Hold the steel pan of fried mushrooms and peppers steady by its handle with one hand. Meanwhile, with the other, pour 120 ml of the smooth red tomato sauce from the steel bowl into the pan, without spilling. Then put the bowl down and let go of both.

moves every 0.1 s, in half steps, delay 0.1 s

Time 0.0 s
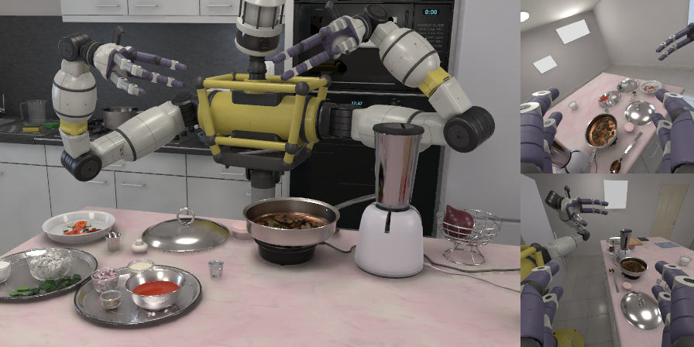C515 R422544691590527465463500407202t529383735i529616735m471616735r471384735e330630762 L535522665431528433444538574202t529617735i529383734m471383734r471617734e664579672

hold
Le512496510
Le528488525
Le536484534
Le539486537
Le539486538
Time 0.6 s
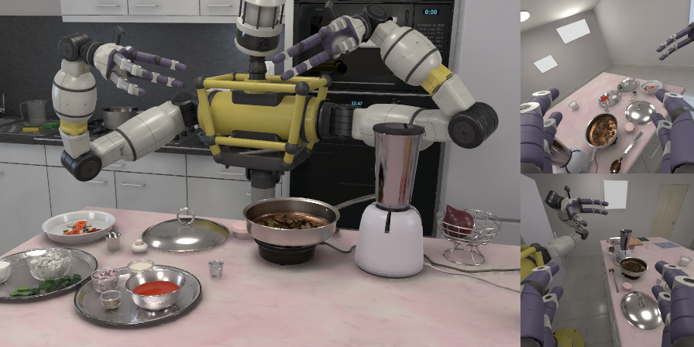C515 R422544691590527465463500407202t529383735i529616735m471616735r471384735e330630762 L535522665432528433444538573202t529617735i529383734m471383734r471617734e668577677

Le539488538
Le535488537
Le532490534
Le530490534
Le524490530
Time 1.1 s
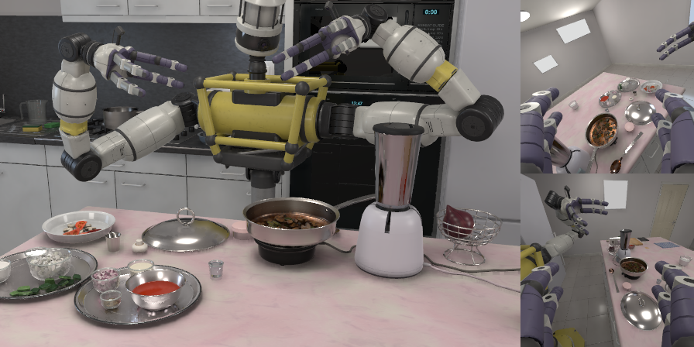C515 R422544691590527465463500407202t529383735i529616735m471616735r471384735e330630762 L535522665432528433444538573202t529617735i529383734m471383734r471617734e677573685

Le526492531
Le523490530
Le519490527
Le518492524
Le517494522
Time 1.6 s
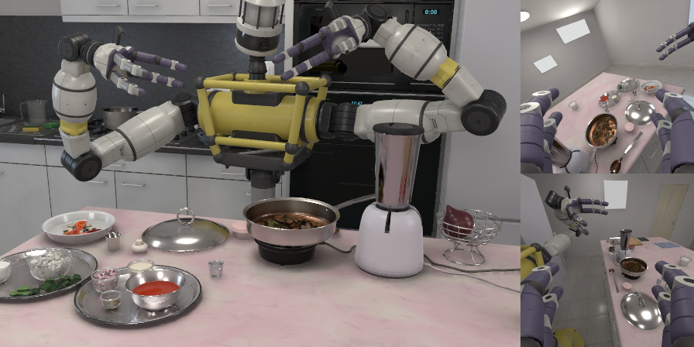C515 R422544691590527465463500407202t529383735i529616735m471616735r471384735e330630762 L535522665431528433444538573202t529617735i529383734m471383734r471617734e682569693

Le517494522
Le513492520
Le513492520
Le513492520
hold
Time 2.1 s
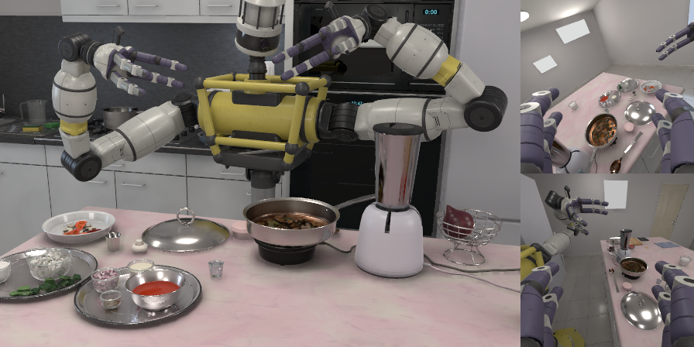C515 R422544691590527465463500407202t529383735i529616735m471616735r471384735e330630762 L535522665431528433444538574202t529617735i529383734m471383734r471617734e686567698

Le509492517
hold
Le511494518
Le511492520
hold
